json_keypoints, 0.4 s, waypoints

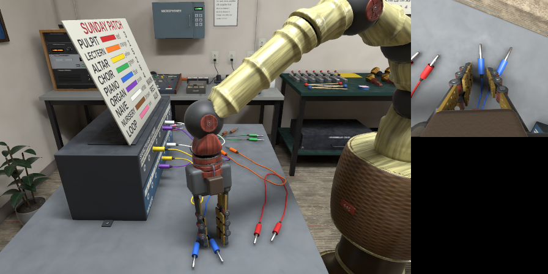R 742 115 24, -2 18 -98, 100 6 -1, 31. Base. Camera 894 553 494, -27 -87 -42, -95 30 -1
{"arm": {"points": [744.0, 93.8, 142.1, 716.5, 113.6, 24.2, 767.7, 116.5, 23.9]}, "base": [0.0, 0.0, 0.000]}

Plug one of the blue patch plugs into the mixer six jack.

{"arm": {"points": [744.3, 94.2, 139.5, 732.0, 114.8, 21.5, 752.3, 116.0, 21.4]}}
